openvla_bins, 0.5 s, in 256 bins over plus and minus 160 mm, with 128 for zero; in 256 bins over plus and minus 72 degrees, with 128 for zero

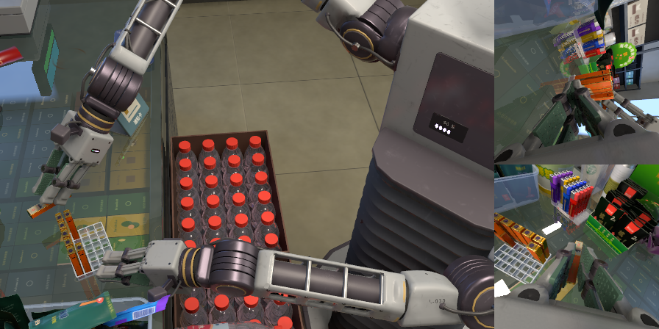R -353 48 1019, -55 81 22, -65 -57 50, 16. L -236 176 971, -94 5 35, -29 -67 -68, 0. Camera 875, 1 -66 -75

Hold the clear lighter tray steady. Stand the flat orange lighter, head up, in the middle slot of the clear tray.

137 121 127 107 158 138 0 128 128 128 128 128 128 0
